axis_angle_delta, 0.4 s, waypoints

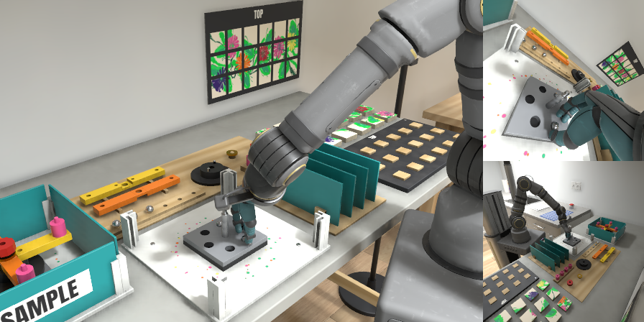R 407 126 32, 0 0 -100, 66 -75 0, 23, tips 13 21 104, 20 57 105, 5 57 106. Base. Camera 133 714 478, 39 -81 -43, -90 -43 0

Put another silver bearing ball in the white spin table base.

position: 1.5 -0.1 6.9; rotation: -0.31 0.48 0.82 0.4; gripper: 2.6; thumb: 0.0 0.0 0.0; index: 0.0 0.1 0.0; middle: 0.0 0.2 -0.1
base: 0.0 0.0 0.0
